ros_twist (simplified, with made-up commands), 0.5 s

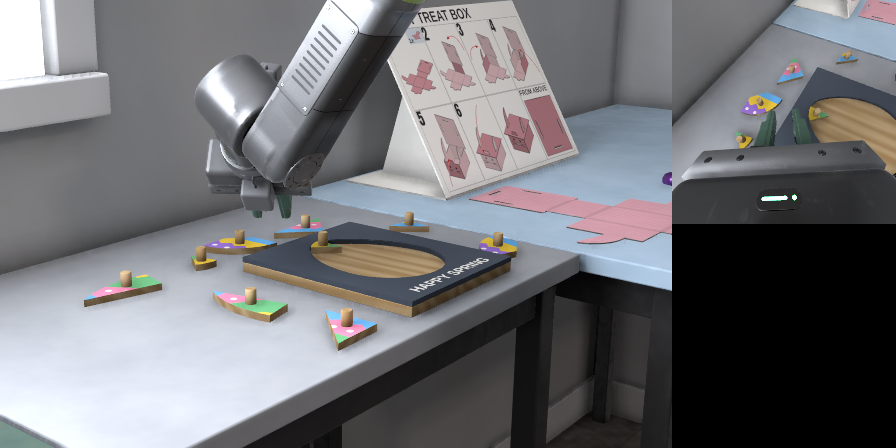R 734 -139 853, 36 -66 -66, -88 -48 0, 22. Camera 24 795 1158, 53 -80 -27, -83 -55 0

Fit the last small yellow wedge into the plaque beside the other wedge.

twist: {linear: {x: 0.085, y: 0.117, z: -0.001}, angular: {x: 0.00, y: -0.01, z: -0.63}}
gripper: {position: 0.022}
